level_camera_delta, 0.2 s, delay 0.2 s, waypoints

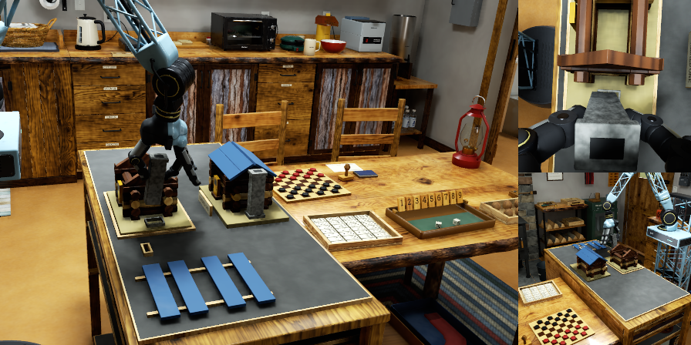R -234 527 1328, -19 95 25, 92 9 37, 33, tips 0 -29 175, 30 106 172, 0 27 177, -30 102 174. Camera 1564, 2 36 93, 100 -7 0

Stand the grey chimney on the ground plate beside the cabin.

R499540501499502499486t500528489i500501499m500457478r500506496
